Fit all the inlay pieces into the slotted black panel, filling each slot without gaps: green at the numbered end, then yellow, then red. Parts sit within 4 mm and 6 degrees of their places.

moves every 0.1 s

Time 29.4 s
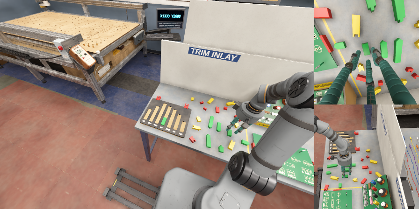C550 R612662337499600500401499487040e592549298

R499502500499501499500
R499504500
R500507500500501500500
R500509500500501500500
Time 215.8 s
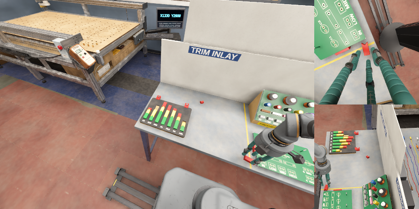C550 R618660296506600496493497400040e597547257

R499508501
R500511501
R500511500
R500509500
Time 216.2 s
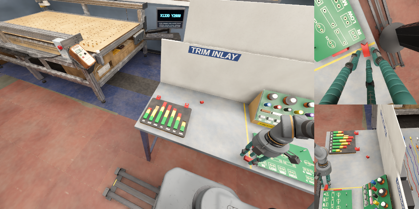C550 R618664297506600495492495400040e598549261

R500506500
R500503500
hold
hold
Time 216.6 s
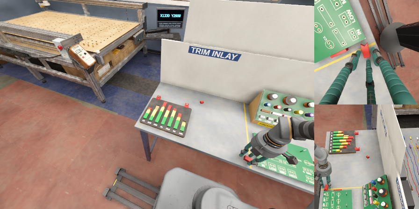C550 R618666297506600495493496400040e598550262

R500500500500500499484
hold
R500500500500500500500
R500500500
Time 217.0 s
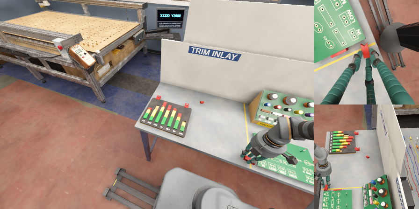C550 R618666297506600495492496400027e598549261

hold
R500497500
R500493500
R500488500
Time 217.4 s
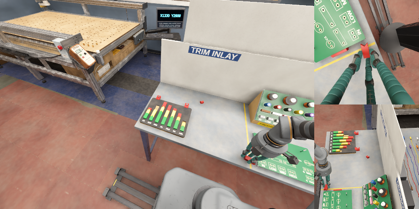C550 R618664297506600495492496400027e598549261

R500485500
R500487500
R500492500
hold
